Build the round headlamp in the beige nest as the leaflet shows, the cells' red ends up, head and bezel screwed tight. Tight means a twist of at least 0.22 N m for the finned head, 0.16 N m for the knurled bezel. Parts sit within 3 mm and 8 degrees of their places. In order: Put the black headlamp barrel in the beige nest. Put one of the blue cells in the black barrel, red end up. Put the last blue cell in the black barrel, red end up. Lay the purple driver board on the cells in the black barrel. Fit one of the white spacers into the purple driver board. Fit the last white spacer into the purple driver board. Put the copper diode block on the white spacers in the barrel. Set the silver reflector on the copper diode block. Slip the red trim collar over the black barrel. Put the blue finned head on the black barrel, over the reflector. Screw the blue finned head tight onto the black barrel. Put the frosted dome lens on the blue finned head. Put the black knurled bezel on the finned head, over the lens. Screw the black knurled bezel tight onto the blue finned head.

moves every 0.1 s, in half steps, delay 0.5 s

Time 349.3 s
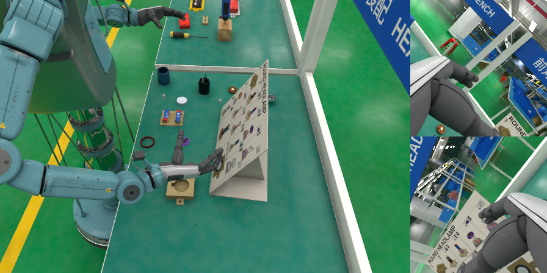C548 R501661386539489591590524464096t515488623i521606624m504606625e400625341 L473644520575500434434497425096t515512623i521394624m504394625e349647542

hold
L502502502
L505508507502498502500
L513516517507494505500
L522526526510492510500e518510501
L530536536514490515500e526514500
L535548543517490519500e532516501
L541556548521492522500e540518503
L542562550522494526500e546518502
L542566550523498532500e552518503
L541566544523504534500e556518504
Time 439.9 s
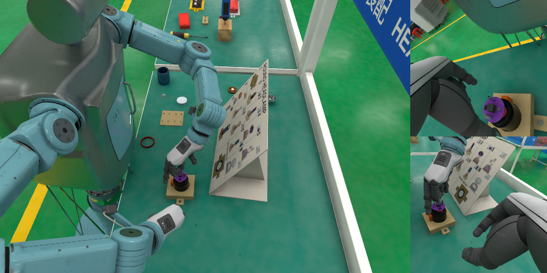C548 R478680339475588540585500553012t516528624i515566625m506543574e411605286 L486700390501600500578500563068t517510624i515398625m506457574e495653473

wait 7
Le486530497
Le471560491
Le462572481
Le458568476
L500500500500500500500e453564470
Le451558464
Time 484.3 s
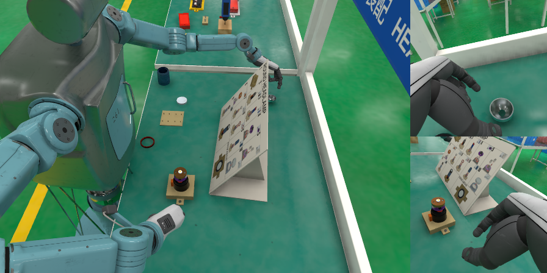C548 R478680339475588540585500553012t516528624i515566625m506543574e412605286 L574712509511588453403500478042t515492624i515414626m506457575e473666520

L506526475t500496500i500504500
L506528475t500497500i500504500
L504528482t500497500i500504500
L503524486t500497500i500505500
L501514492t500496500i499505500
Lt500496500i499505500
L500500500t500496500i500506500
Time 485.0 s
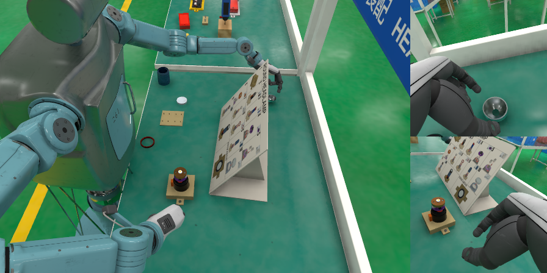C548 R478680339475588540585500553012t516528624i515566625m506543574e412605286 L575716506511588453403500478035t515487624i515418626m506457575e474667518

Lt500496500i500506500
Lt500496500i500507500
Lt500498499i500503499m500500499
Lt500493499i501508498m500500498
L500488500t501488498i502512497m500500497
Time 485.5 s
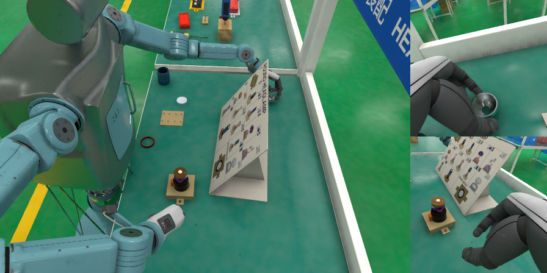C548 R478680339475588540585500553012t516528624i515566625m506543574e412605286 L575720503511588453403500478027t515483624i515425626m506457575e475669515

L502466498t501486498i502513497m500500497
L504440496500502500500t501486497i502513497m500500497
L505422489500504500500t501486497m500500497
L509408483500508500500m500500497
L512398481500510500500m500500497
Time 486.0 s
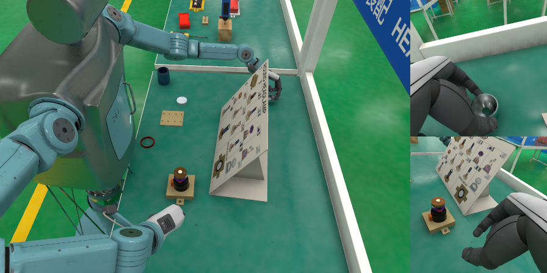C548 R478680339475588540585500553012t516528624i515566625m506543574e412605286 L575720503511588453403500478023t515481624i515429625m506457574e475669515

L512392479500510500500
L512388477498510500500m500500497
L512388477500510500500
L514388477500510500500
L512388475500510500500m500500497
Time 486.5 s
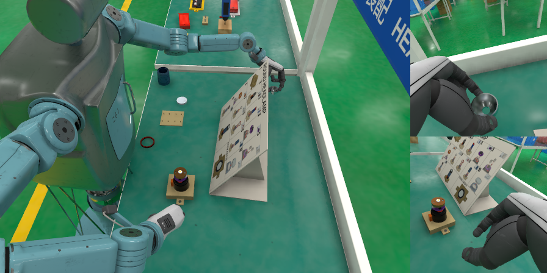C548 R478680339475588540585500553012t516528624i515566625m506543574e412605286 L576704501509588453402500481021t515480624i516430625m506456569e476665518

L512388473498510500500
L505390467500512500500
L498394460500512500500m500499499
L490400451500512500500
L478408440500512500500e517454486
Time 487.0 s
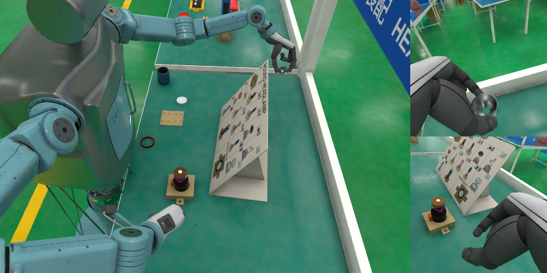C548 R478680339475588540585500553012t516528624i515566625m506543574e412605286 L580675495505588453401500489021t515480624i516430625m506456566e483653518

L468420431500514500500
L455434422500514500500
L446452415500514500500
L440468411500512500500
L436482409498512502500
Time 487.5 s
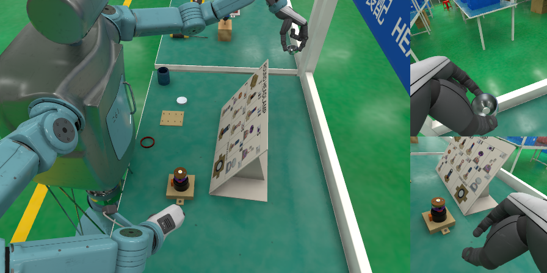C548 R478680339475588540585500553012t516528624i515566625m506543574e412605286 L580647485500588452400500500022t515480624i516430625m506456563e491638513

L432490410498512502500
L430498410500512502500
L428500410500510500500
L428500410498510500500
L430502410498510500500
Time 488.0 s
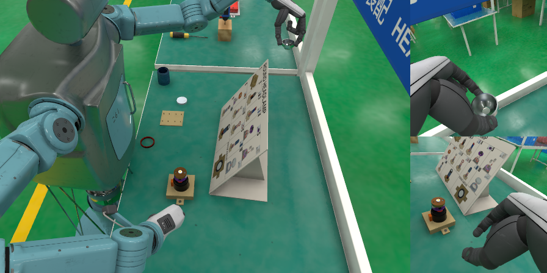C548 R478680339475588540585500553012t516528624i515566625m506543574e412605286 L568631464495588453401501511022t515480624i516430625m506455563e493635510

L430506412500512502500
L428512414500512502500
L426520416500512500500e505514469
L425530420500512500500
L425538426500512500500
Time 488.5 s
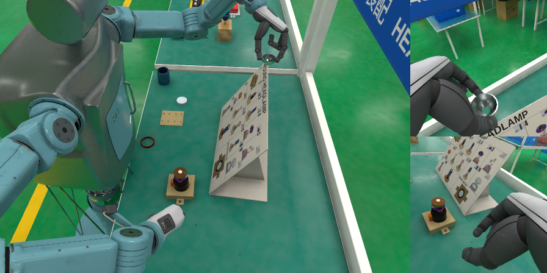C548 R478680339475588540585500553012t516528624i515566625m506543574e412605286 L549630440491588453402500520022t515480624i516430625m506455563e494640505

L425550430498512502500
L428560436498512502500
L431570446500512500500
L434578454500512500500
L436586462500512500500
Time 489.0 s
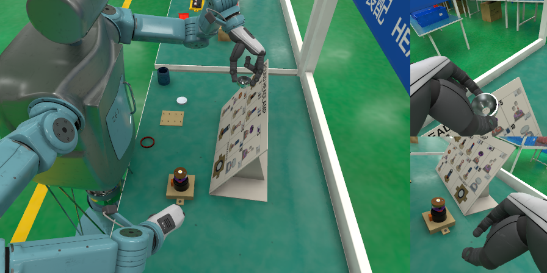C548 R478680339475588540585500553012t516528624i515566625m506543574e412605286 L529634418486588455405500530022t515480624i516430625m506455563e496644496

L439592467500510500500
L441594473500510500500
L444594475500510502500
L446594475500510502500
L448590477500510500500
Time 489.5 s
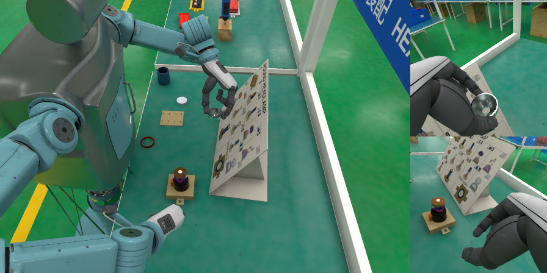C548 R478680339475588540585500553012t516528624i515566625m506543574e412605286 L510651403481588456408500540022t515480624i516430625m506455563e493656490

L454584478500508500500
L462574483500506500500
L475562490500504500500e475524510
L488542495
L496518498
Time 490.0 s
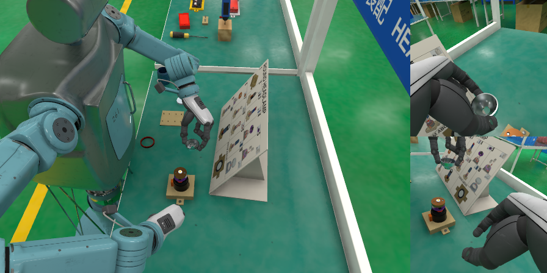C548 R478680339475588540585500553012t516528624i515566625m506543574e412605286 L495676395477588458412500548022t515480624i516430625m506455563e483672490

hold
L500500500
hold
hold
L502506500
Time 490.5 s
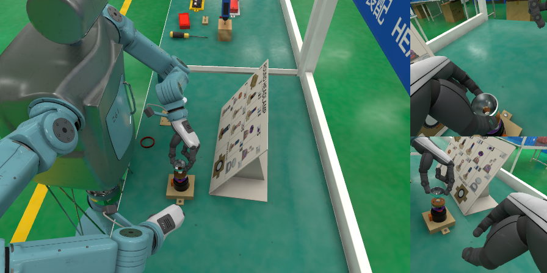C548 R478680339475588540585500553012t516528624i515566625m506543574e412605286 L486693391475588460415500553022t515480624i516430625m506455563e475681491

L502514500502502500500t502486497i501513497
L502516500
L502514500
L500508500
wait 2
L500500500500498500500t500493499i501507499
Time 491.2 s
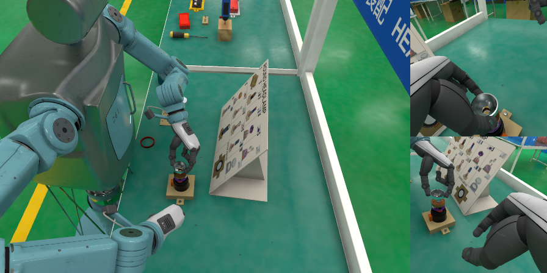C548 R478680339475588540585500553012t516528624i515566625m506543574e412605286 L486695391475588460415500553022t515480624i516430625m506455563e475681492

Lt499500500i500501500
Lt500501500i500499500
Lt500502500i500498500
Lt500502500i500498500
Lt500502500i500497500
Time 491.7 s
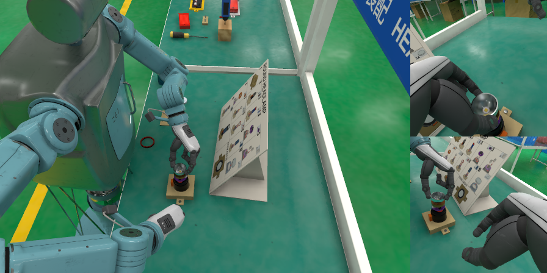C548 R478680339475588540585500553012t516528624i515566625m506543574e412605286 L486697391475588461415500553022t517479624i515430625m506455563e474681492

Lt500505500i500494500m500501504
L502498500t499503500m500502507
L504488504m500502508
L505476510t499500500m500500506
L505472512m500499505
L505476510
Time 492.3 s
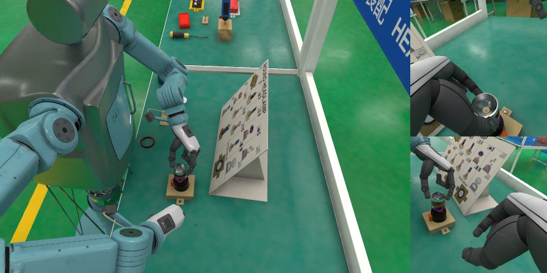C548 R478680339475588541585500553012t516528624i515566625m506543574e412605286 L486697391475588460415500553027t516483624i515426625m506455563e474682492

L505484506
L502494502
hold
hold
Lt500501500i500498500
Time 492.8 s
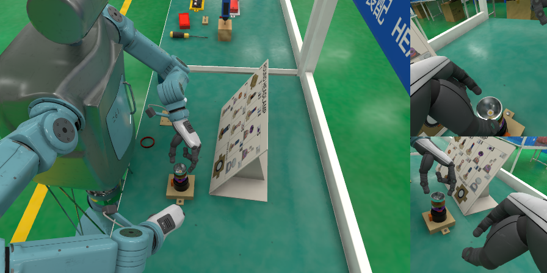C548 R478680339475588541585500553012t516528624i515566625m506543574e412605286 L487693393475588460415500553031t515485624i515421625m506457572e475680492

Lt500506501i500492501
Lt500516501i500482501
Lt500522500i500478499
Lt500521498i501482497
hold
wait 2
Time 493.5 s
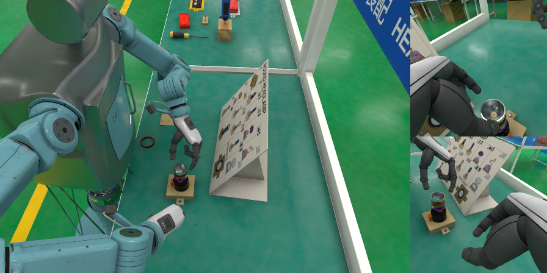C548 R478680339475588540585500553012t516528624i515566625m506543574e412605286 L488691393475588460415500553037t515488625i515416626m506456574e476679492

hold
hold
hold
hold
hold
hold
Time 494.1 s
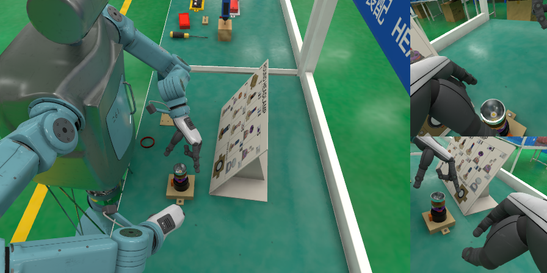C548 R478680339475588540585500553012t516528624i515566625m506543574e412605286 L488691393475588460415500553070t515512623i516397625m506456574e476679492

hold
L498508524498506502500t500492501i500505501
L497516553494512505500t500486501i500511501
L493522579489518509500t500485500i499512501
L488528593487522511500t500488495
L479534598487524511500t500491491i500507491
L468538593487526511500t500495494i500508489
L460542588487526513500t500498495i500503493
L451544583489524513500t500498498i500500499
L445544577489524513500t500494496i500502501m500500499
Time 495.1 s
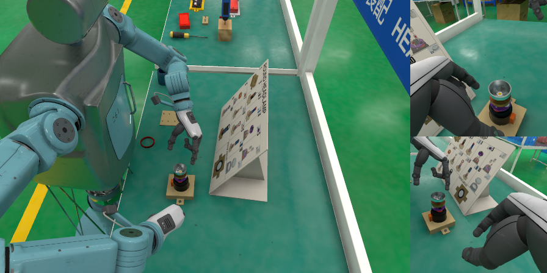C548 R478680339475588541585500553012t516528624i515566625m506543574e412605286 L486695405467585459421499561050t515498624i515409626m506456574e472678505

L440546572489524513500t500499498i500502497m500500501
L438548568489524513500t500497499i501503499m499500500
L438546564491524513500t500495500i501506499m500500497
L446538545493520511500t500502500i500499499m500500501
L458528526497514506500m500500501
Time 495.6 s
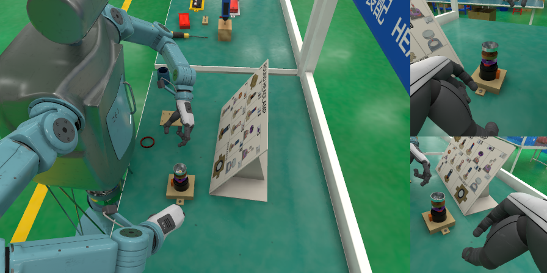C548 R478680339475588541585500553012t516528624i515566625m506543574e411605286 L475705429450576459436499577039t515490616i515415618m506456574e457668532

L477516510498506502500i499496498
L492506503
hold
hold
L485510491
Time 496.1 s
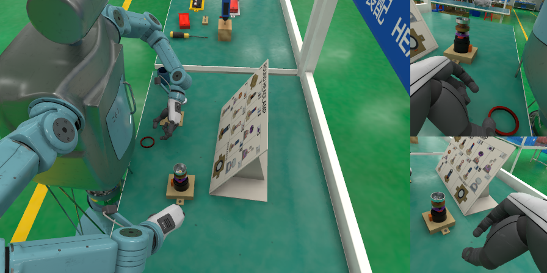C548 R478680339475588541585500553012t516528624i515566625m506543574e412605286 L460716444435567464452500587033t516486614i516420616m506457573e445663541

L468520483
L464526479
L468526483
L479526488
L487524493
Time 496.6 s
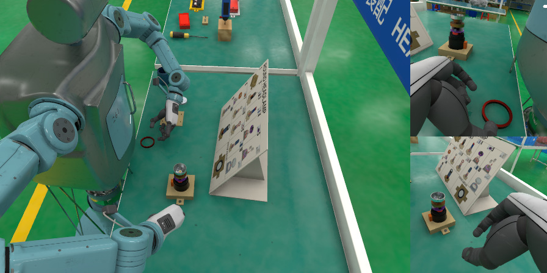C548 R478680339475588540585500553012t516528624i515566625m506543574e412605286 L458717445434566465453500588038t516490614i515417614m506456574e444663541

L496514496
hold
hold
Lt500494493i501504493
L500504502
